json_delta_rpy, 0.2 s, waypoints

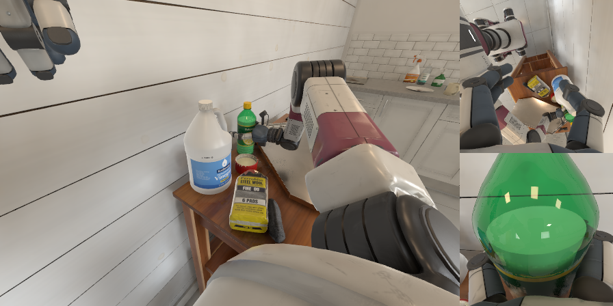R 565 -684 108, 99 12 -7, 13 -99 3, 81, tips 0 -49 144, 23 51 146, 0 49 146, -23 46 146. L 386 -120 451, -1 0 -100, 95 -31 -1, 78, tips 0 49 145, 23 -47 147, 0 -47 147, -23 -102 129. Camera 133 -71 464, 52 -66 -54, -79 -61 0

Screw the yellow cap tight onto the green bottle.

{"right": {"position": {"x": 0.6, "y": 0.1, "z": -0.2}, "rotation": {"roll": 0.5, "pitch": 0.4, "yaw": -0.2}, "thumb": {"thumb_x": 0.0, "thumb_y": -0.5, "thumb_z": 1.0}, "index": {"index_x": 0.0, "index_y": 10.4, "index_z": -0.8}, "middle": {"middle_x": 0.0, "middle_y": -0.9, "middle_z": 1.1}, "ring": {"ring_x": 0.0, "ring_y": 1.5, "ring_z": 0.4}}, "left": {"position": {"x": 0.6, "y": -0.8, "z": 0.1}, "grip": 0.63, "thumb": {"thumb_x": 0.0, "thumb_y": -0.2, "thumb_z": -0.2}, "middle": {"middle_x": 0.0, "middle_y": -1.0, "middle_z": -0.2}, "ring": {"ring_x": 0.0, "ring_y": -0.1, "ring_z": 0.5}}}
